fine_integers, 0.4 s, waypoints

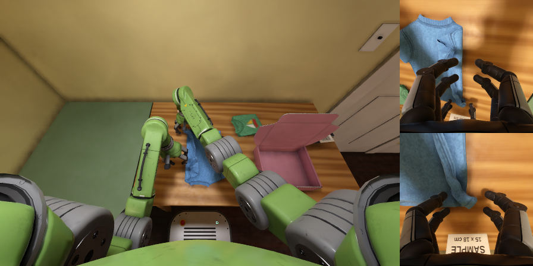R 578 73 43, 0 0 -100, 0 100 0, 69, tips 18 -42 147, 18 43 147, -18 43 147, -18 -43 147. L 378 102 90, 0 -18 -98, 0 98 -18, 30, tips 18 23 146, 18 -23 146, -18 -23 147, -18 23 147. Base. Head 0 57. Camera 103 1 749, 54 0 -84, 0 -100 0
57820,7303,4301,-8,31402,64,6909,1827,-4249,14693,1842,4260,14670,-1842,4259,14696,-1842,-4278,14702,37846,10199,8982,-60,31268,-2808,3014,1809,2325,14626,1842,-2289,14617,-1842,-2309,14664,-1842,2273,14653,0,0,0,3,9985

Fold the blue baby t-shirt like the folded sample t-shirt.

57837,7285,2521,-12,31390,78,6962,1827,-4211,14688,1842,4296,14672,-1842,4214,14689,-1842,-4313,14703,37850,10207,8979,-60,31270,-2800,3021,1809,2335,14624,1842,-2301,14612,-1842,-2321,14659,-1842,2285,14648,-2,0,-1,16,9984
